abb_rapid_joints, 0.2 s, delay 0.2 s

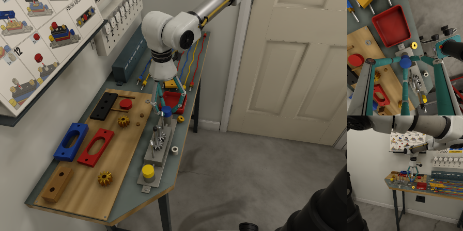R joints 69 61 -92 116 74 -75 -71, 483 -278 67, -2 5 -100, -61 79 5, 29, tips 0 -20 198, 19 11 199, -18 11 198. Torso joints 503. Base. Camera 314 303 663, 17 -67 -72, -98 -21 -3
MoveAbsJ [68.9,60.9,-91.9,115.8,73.7,-74.9,-70.9], vmax, fine, tool0;
g_MoveTo 29.4;
Set_thumb [0.0,-20.1,198.3];
Set_index [19.2,10.7,198.8];
Set_middle [-18.1,11.1,198.3];
Set_torso [503.1];
Set_base [0.0,0.0,0.0];

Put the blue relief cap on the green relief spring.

MoveAbsJ [68.8,60.9,-91.9,115.1,73.9,-74.7,-71.6], vmax, fine, tool0;
g_MoveTo 14.8;
Set_thumb [0.0,-8.1,194.8];
Set_index [0.4,0.4,192.5];
Set_middle [-1.6,-2.3,191.2];
Set_base [0.1,0.1,0.0];
